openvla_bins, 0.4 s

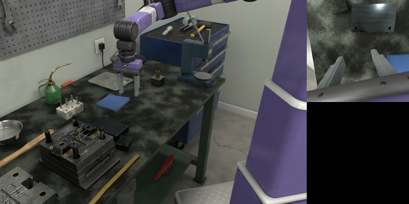R -104 -45 1178, 0 86 50, -95 -16 28, 60. Camera 734, 1 -86 -51

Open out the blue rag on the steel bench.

87 126 199 128 140 135 139
